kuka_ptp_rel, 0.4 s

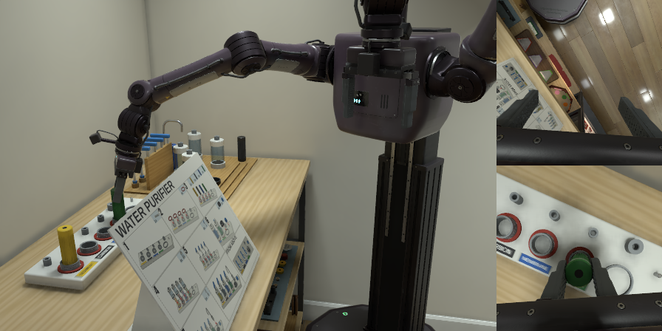R joints 102 -3 127 60 47 17 50, 663 -438 892, 28 -14 -95, -45 -89 1, 32. L joints 158 29 -139 99 -78 53 140, 462 222 1178, 0 0 -100, 0 100 0, 110. Torso joints 709. Base. Camera 1187 672 1363, -64 -70 -32, -73 68 -2

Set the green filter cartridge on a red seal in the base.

R: GRIP(45.8)
